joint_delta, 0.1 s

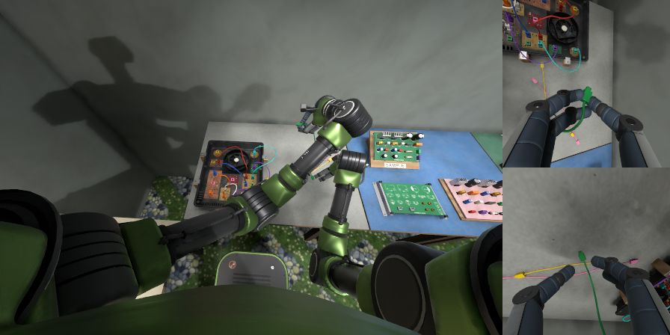R joints 13 2 118 -11 -86 -135, 513 -302 95, 15 26 -95, -59 80 13, 31, tips 0 -25 145, 12 15 146, -12 31 147. L joints -50 44 83 -54 -86 -155, 603 -164 316, 37 31 -87, 93 -7 37, 0, tips 0 9 146, 12 -11 145, -12 1 139. Torso joints 611. Base. Camera 101 2 802, 52 3 -85, 6 -100 0

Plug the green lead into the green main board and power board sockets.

R418544389358493531501t500500500i500500500m500500500 L500500500501500500500t500480491i500525486m500504497 B500500500
